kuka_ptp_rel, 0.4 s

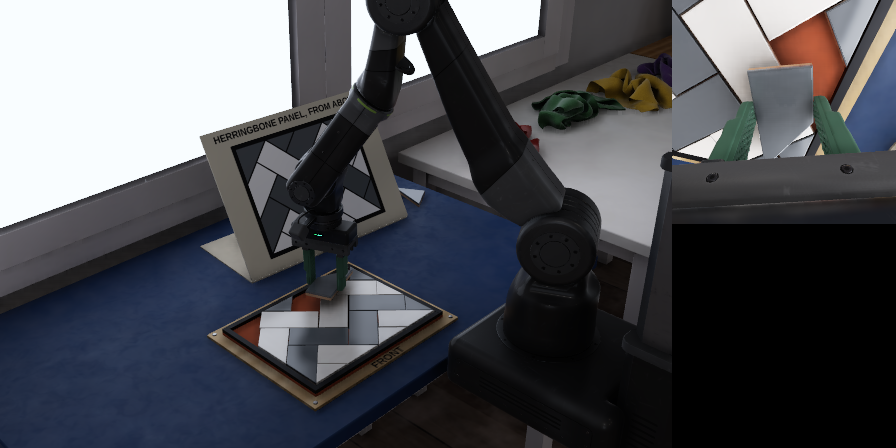R joints -27 42 104 0 35 -85, 455 125 57, -1 -1 -100, 93 37 -1, 50. Torso joints 492. Base. Camera -539 1053 903, 63 -61 -47, -70 -72 -1

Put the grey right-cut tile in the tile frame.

PTP_REL {A1 -2.69, A2 2.80, A3 -3.97, A4 -0.56, A5 0.90, A6 -16.05}
GRIP(44.1)
